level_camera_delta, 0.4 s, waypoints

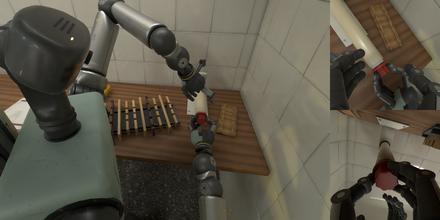R 164 511 587, 13 1 99, -94 31 12, 32, tips 0 -23 144, 23 13 144, 0 27 147, -23 17 145. L 158 400 607, 50 82 28, 66 -15 -74, 72, tips 0 45 145, 23 -44 147, 0 -44 146, -23 -44 147. Base. Camera 630, 0 61 79, 100 0 0

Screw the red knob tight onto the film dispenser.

R498500500515501611485t500511497i500501501m500488497r500499500 L500500500500499499501t500500500i500500500m500499501r500499500 B500500500
